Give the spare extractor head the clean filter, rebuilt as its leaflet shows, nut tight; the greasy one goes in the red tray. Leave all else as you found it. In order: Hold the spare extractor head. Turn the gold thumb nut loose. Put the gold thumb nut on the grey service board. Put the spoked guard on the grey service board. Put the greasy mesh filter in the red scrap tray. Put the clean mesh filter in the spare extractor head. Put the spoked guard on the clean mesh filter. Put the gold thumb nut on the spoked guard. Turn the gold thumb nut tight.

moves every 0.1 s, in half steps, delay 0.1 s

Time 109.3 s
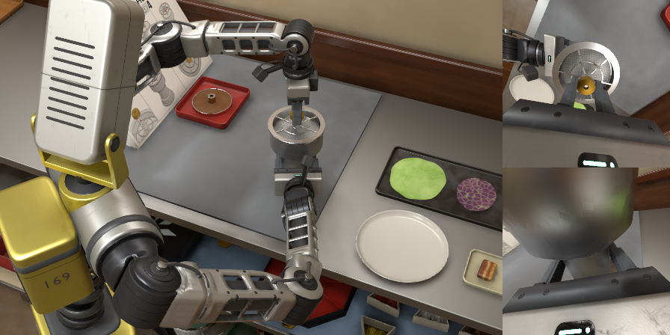C545 R517792551500517598600500500074e510761428 L516758547500600500501500600030e446713559

hold
L500500500500500500516
hold
hold
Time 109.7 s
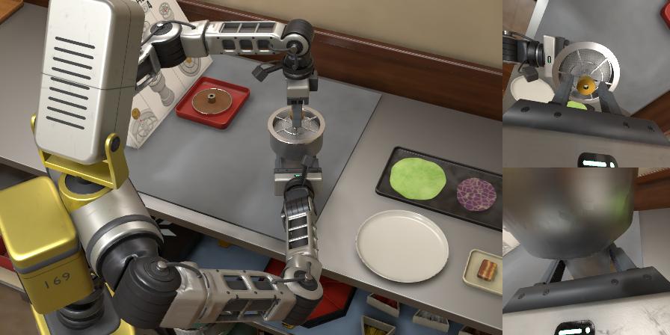C545 R517792551500517598600500500074e510761428 L516758548500600500501500600046e446713559

L500500500
L500500500500492500500
L500500500500454500500
L500500500500414500500
L500500500500396500500
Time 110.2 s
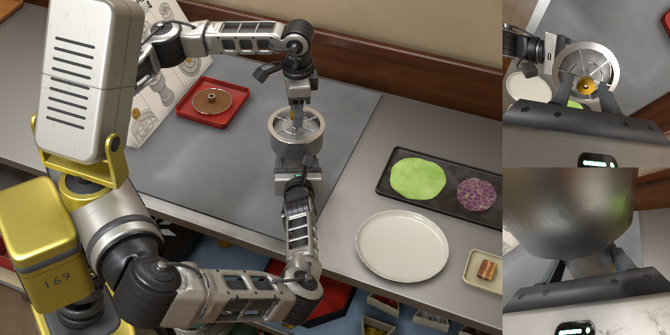C545 R517792551500517598600500500074e510761428 L516758548500600500477500597046e446713559

L500500500500392500500
L500500500500392500500
L500500500500392500500e496490500
L500500500500392500500
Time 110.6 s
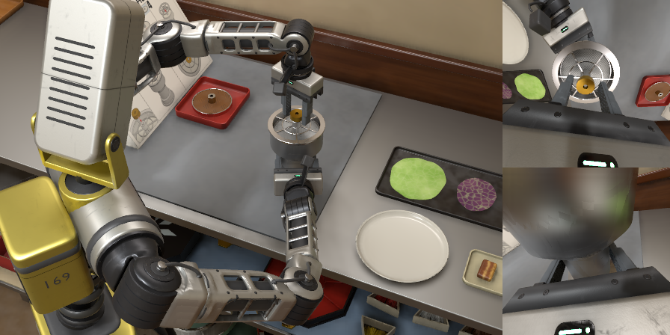C545 R517792551500517598600500500074e510761428 L516758548500600500413500550046e446712559

L500500500500392500500
L502500499500394500500
L502500499500394500500
L500500500500392500500
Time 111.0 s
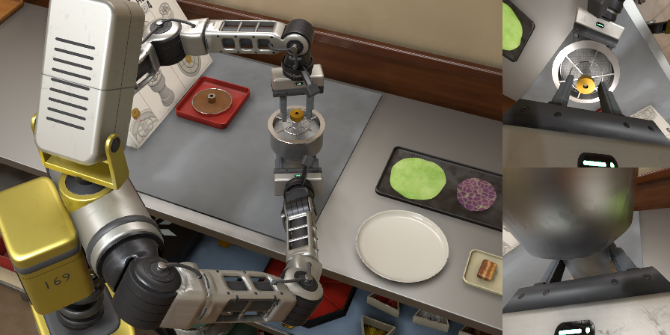C545 R517792551500517598600500500074e511761428 L516758548500600500402500480046e446711559

L500500500500392500500
L500500500500392500500
L500500500502392499500
L500500500502392499500
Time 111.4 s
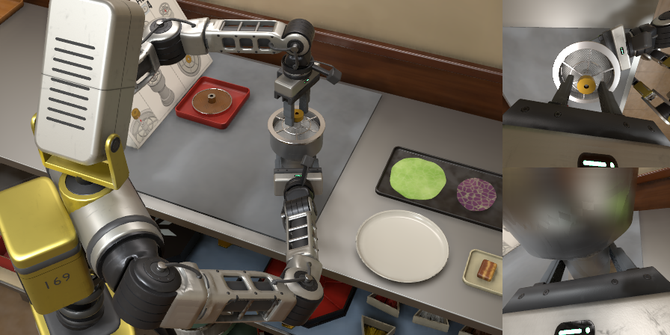C545 R517792551500517598600500500074e511761428 L517758548500600500448500415046e446711559

L500500500500392500500
L500500500500392500500
L500500500500392500500
L500500500500394500500e497488499
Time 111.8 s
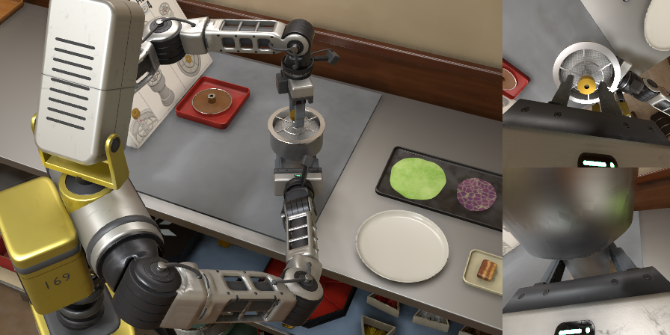C545 R517792551500517598600500500074e511761428 L516758548500600500527500404046e446710559

L500500500500394500500
L500500500500392500500
L500500500500392500500
L500500500500392500500
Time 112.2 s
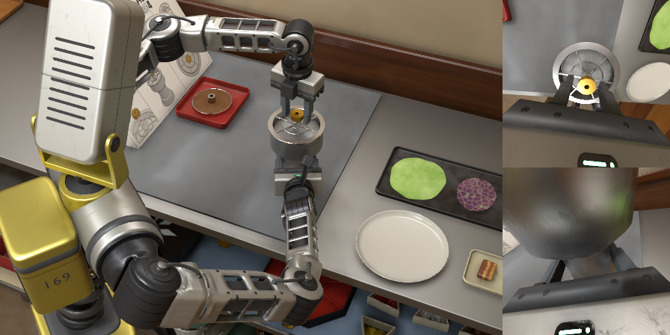C545 R517792551500517598600500500074e510761428 L516758548500600500593500464046e445708559

L500500500500392500500
L500500500500392500500
L500500500500392500500
L500500500500392500500
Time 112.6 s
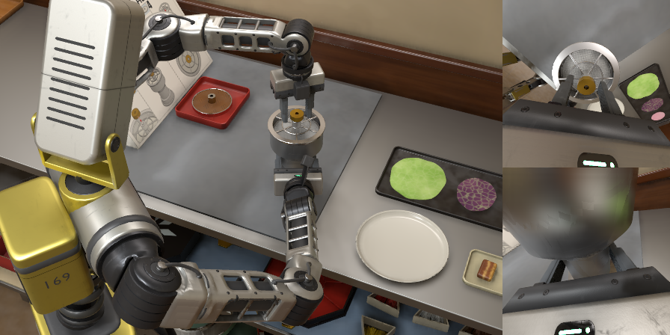C545 R517792551500517598600500500074e510761428 L516758548500600500590500544046e445707559

L500500500500400500500
L500500500500438500500
hold
hold
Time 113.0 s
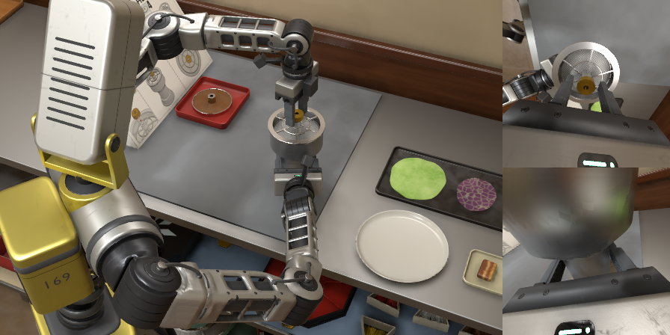C545 R517792551500517598600500500074e510761428 L516758548500600500552500585046e445706559

L500500500500500500500
hold
hold
L500500500500500500460
L500500500500500500460
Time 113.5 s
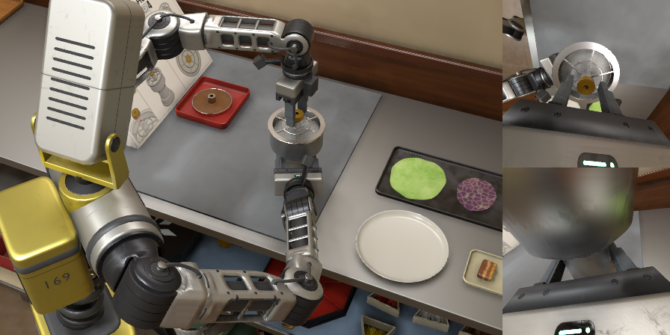C545 R517792551500517598600500500074e511761428 L516758548500600500551500586034e445706559

L500500500500500500466
hold
L500500500500508500500
L500500500500546500500
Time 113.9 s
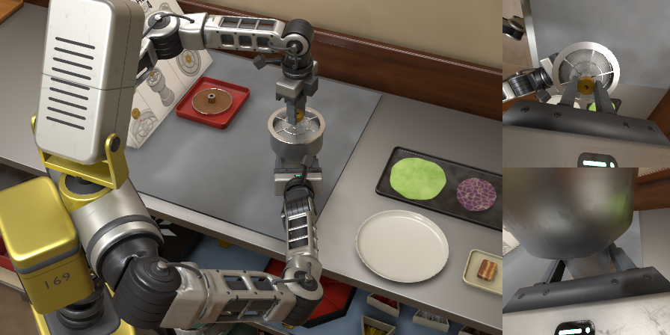C545 R517792551500517598600500500074e510761428 L516758548500600500553500585030e445706559

L500500500500586500500
L500500500500604500500
L500500500500608500500
L500500500500608500500
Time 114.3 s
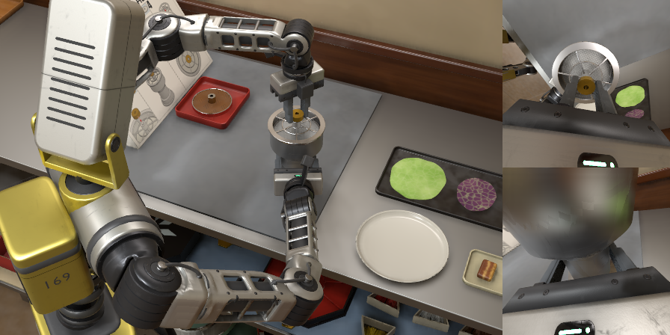C545 R517792551500517598600500500074e510761428 L517758548500600500592500538030e445708559

L500500500500608500500
L498500501500608500500e500498500
L497500499500608500500
L497500499500608500500
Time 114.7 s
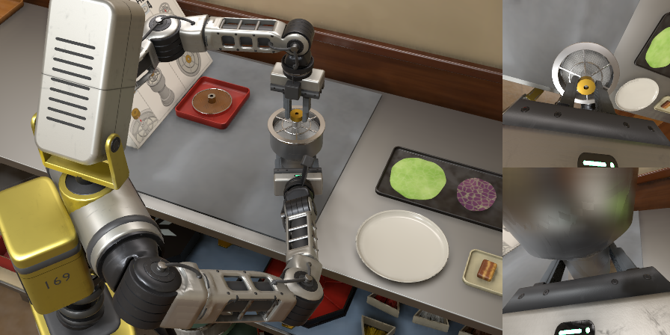C545 R517791551500517598600500500074e510761428 L517758548500600500591500458030e445708559

L498500501500608500500
L498500501500608500500
L498500501500608500500
L498500501500608500500
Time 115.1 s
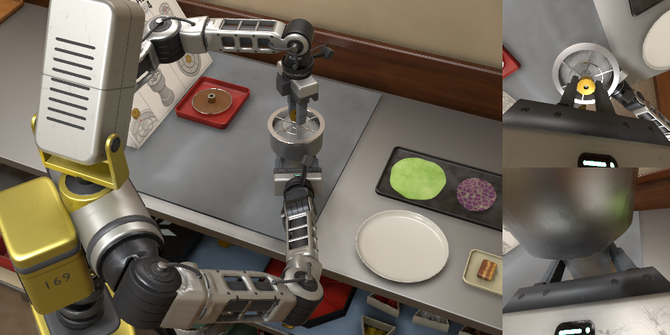C545 R517791551500517598600500500074e511761428 L517758548500600500531500405030e446709559

L498500501500608500500
L498500501500608500500
L498500501500608500500
L498500501500608500500
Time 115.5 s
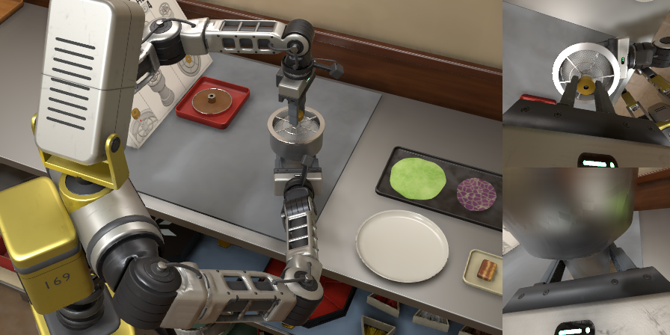C545 R517791551500517598600500500074e511761428 L517758547500600500451500413030e446711559

L498500501500608500500
L499500503500608500500
L499500503500608500500
L499500503500606500500
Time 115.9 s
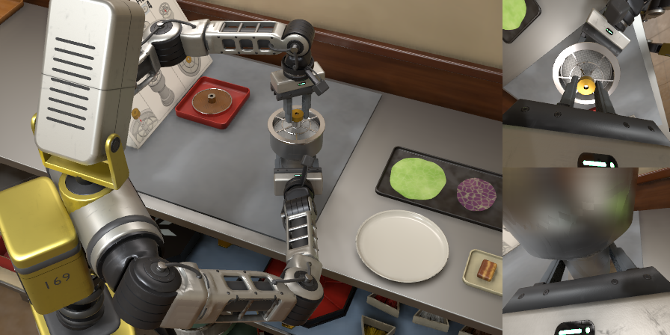C545 R517791551500518598600500500074e511761428 L517758547500600500403500477030e446712559

L499500503500608500500
L499500503500608500500e498498501
L499500503500608500500
L499500503500608500500
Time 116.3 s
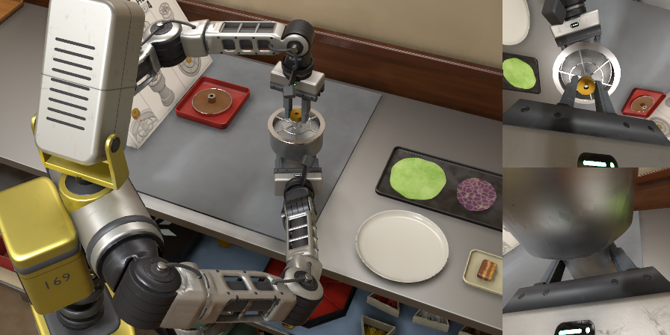C545 R517791551500517598600500500074e511761428 L517758547500600500417500555030e446712559

L499500503500608500500
L501500502500608500500
L501500502500600500500
L500500500500562500500
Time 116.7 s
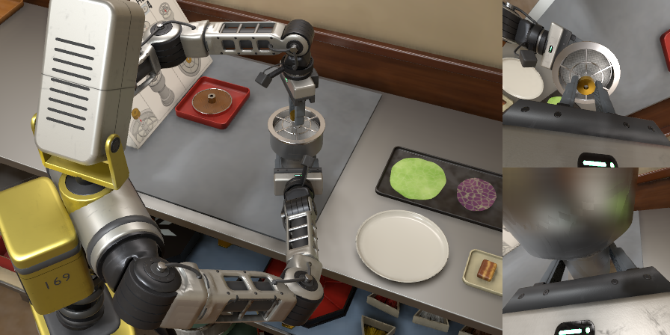C545 R517791551500518598600500500074e511761428 L516758547500600500483500599030e446713559

hold
hold
hold
L501500502500500500516
hold
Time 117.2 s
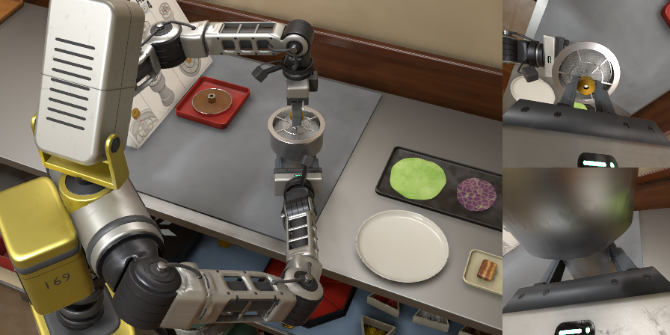C545 R517792551500517598600500500074e511761428 L516758547500600500501500600030e446713559

L500500500
hold
L499500498500476500500
L500500500500436500500
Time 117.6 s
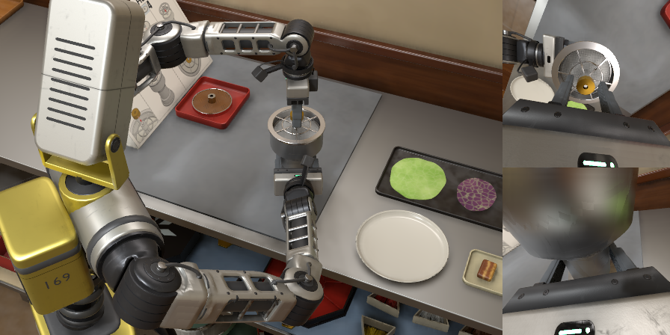C545 R517792551500517598600500500074e511761428 L516758548500600500499500600046e446713559

L500500500500408500500
L500500500500398500500
L500500500500396500500e502494499
L500500500500398500500
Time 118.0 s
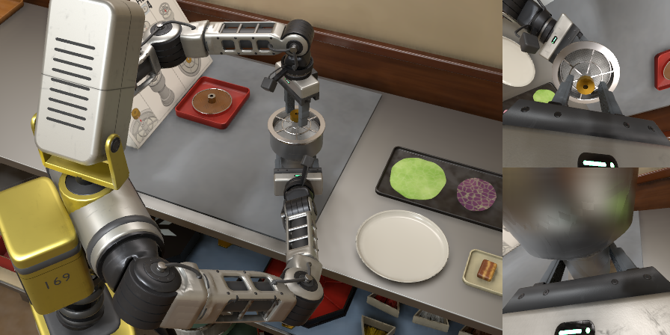C545 R517792551500517598600500500074e511761428 L516758548500600500435500576046e446713559

L500500500500398500500
L500502500499396498500
L500500500499396498500
L500500500500398500500
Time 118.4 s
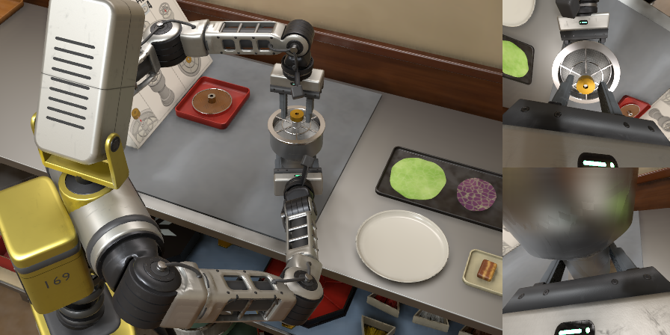C545 R517792551500517598600500500074e510761428 L516759548500600500400500508046e446712560

L500500500500398500500e499488498
L500500500500398500500
L500498500500398500500
L500500500500396500500
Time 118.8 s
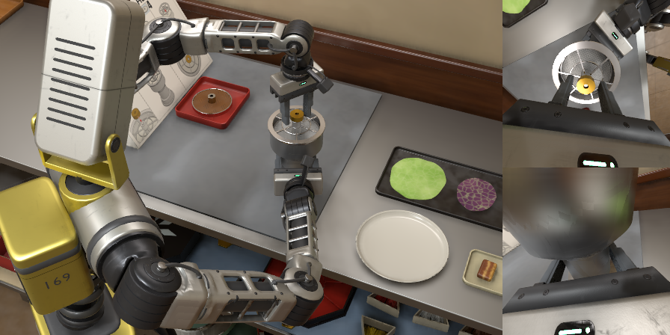C545 R517792551500517598600500500074e511761428 L516758548500600500418500443046e445711559

L500500500500396500500
L500500500500398500500
L502500499500422500500
L502500499500462500500
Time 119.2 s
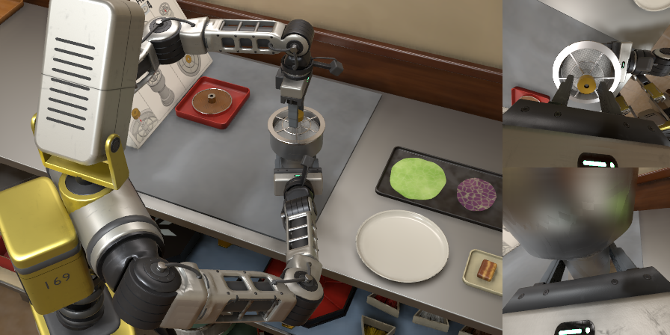C545 R517792551500517598600500500074e511761428 L516758548500600500482500402046e446710559

hold
hold
L500500500500500500460
L500500500500500500460
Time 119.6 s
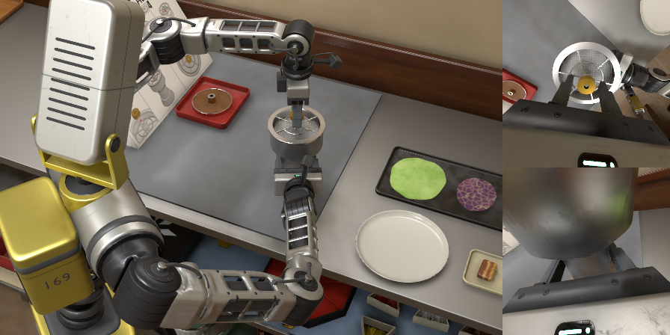C545 R517792551500517598600500500074e511761428 L517758547500600500499500400046e446710559

L500500500500502500460
L499500503500502500490
L499500503500506500490
L500500500500542500490
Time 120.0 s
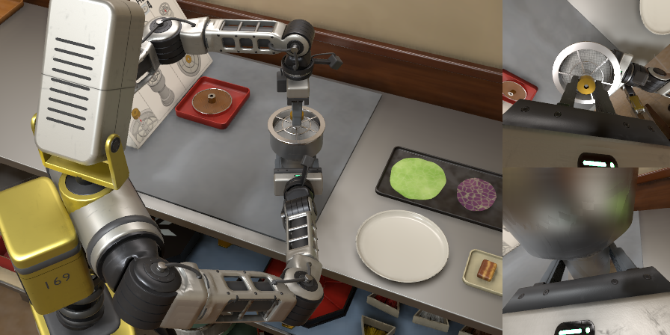C545 R517791551500517598600500500074e511761428 L517758547500600500498500400030e446710559

L500500500500582500500
L500500500500598500500
L500500500500602500500
L500500500500602500500
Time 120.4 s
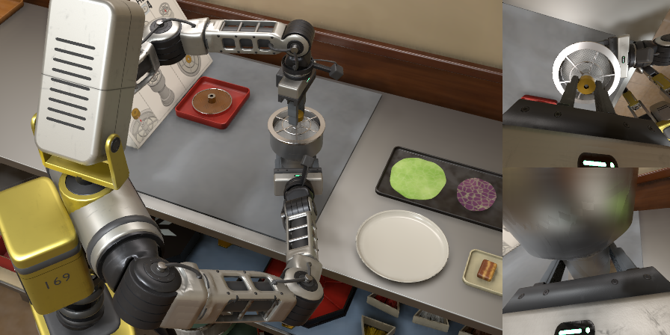C545 R517792551500517598600500500074e511761428 L517758547500600500450500413030e446711559

L500500500500602500500
L500500500500602500500
L498500501500602500500
L498500501500602500500
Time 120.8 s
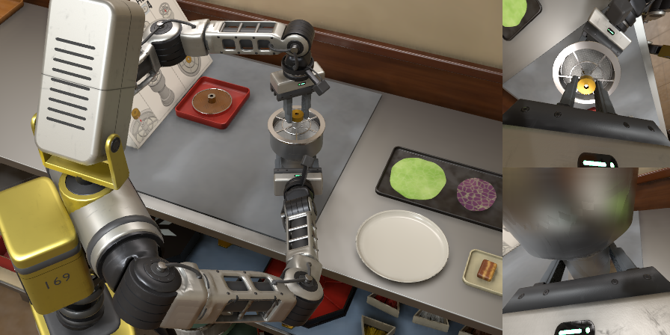C545 R517792551500517598600500500074e510762428 L517758548500600500401500483030e446712559

L500500500500598500500
L500500500500582500500
L498500501500566500500
L498500501500558500500
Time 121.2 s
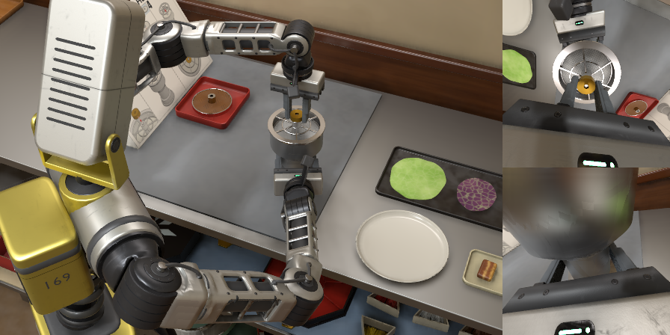C545 R517792551500517598600500500074e510762428 L517759548500600500412500548030e446713559

L498500501500558500500
L498500501500558500500
L498500501500554500500
L498500501500534500500
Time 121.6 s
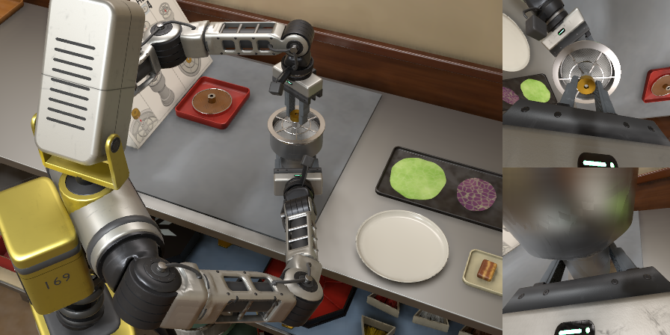C545 R517791551500517598600500500074e510762428 L517759548500600500436500577030e446713559

hold
hold
R502500499500498500536 L498500501501504502540
L498500501501504502540
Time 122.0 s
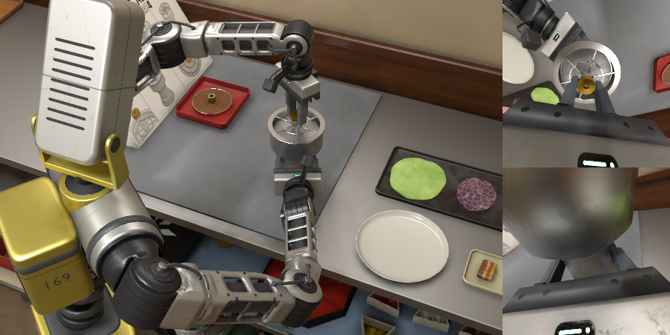C545 R517792551501517598600500499074e510762428 L517759547501600500448500585030e446713559

L500500500500502500540
L500500500500500500540
hold
hold
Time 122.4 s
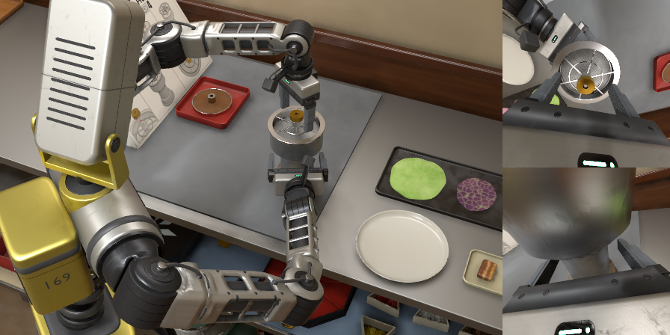C545 R517792551500517598600500500110e511761428 L516759548500600500449500586103e446713559

R499500498 L502498499
R499498487 L500488500
R499496472 L499472498
R500492450 L494450496e498470496
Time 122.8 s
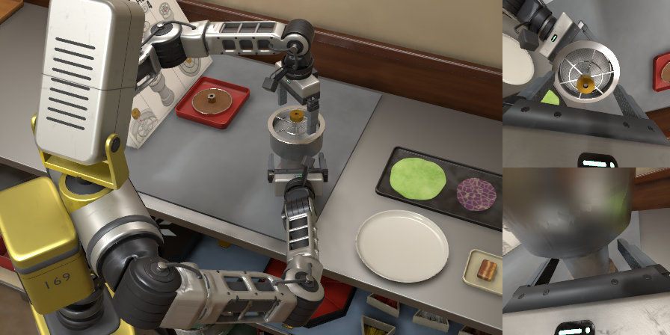C545 R517791550500517598600500500110e511762426 L516758548500600500449500586110e446713559

R502486429 L484434494e491464500
R501482417 L460434485e475470513
R499478413 L442444477e458474523
R499470422 L435456476e452474525
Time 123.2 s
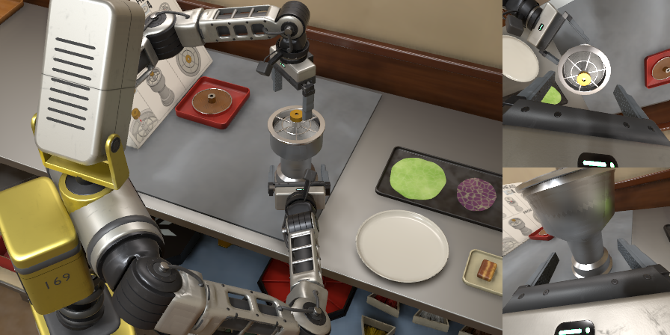C545 R517789535500518598600500500110e513764411 L512745546500600500449500586110e443706560

R499466433 L438466477e452472521
R500472454 L453476483498500501500e464476513
R499482472 L471486489
R500490489 L487496495
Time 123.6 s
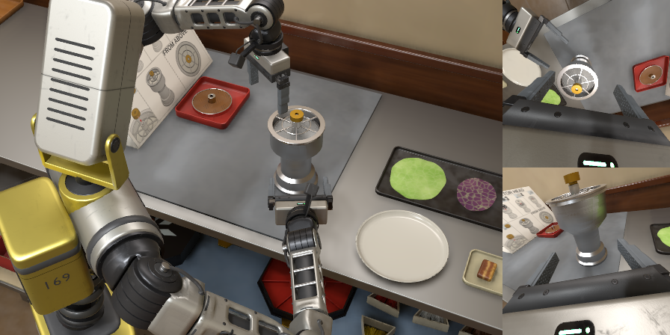C545 R517782520500518598600500500110e514762394 L499736541501600500449500586110e433700565

hold
R500500500 L500500500
hold
hold
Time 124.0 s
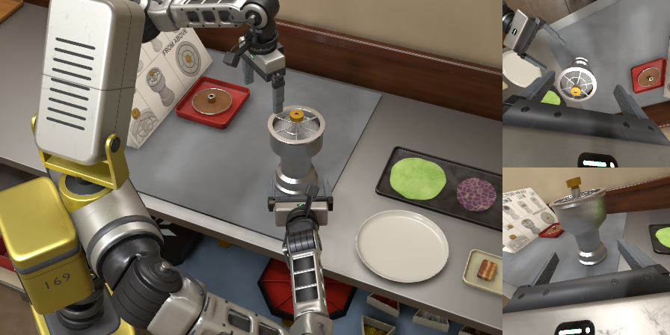C545 R517781519500517598600500500110e514761393 L498736540500600500449500586110e432700565

hold
hold
hold
hold
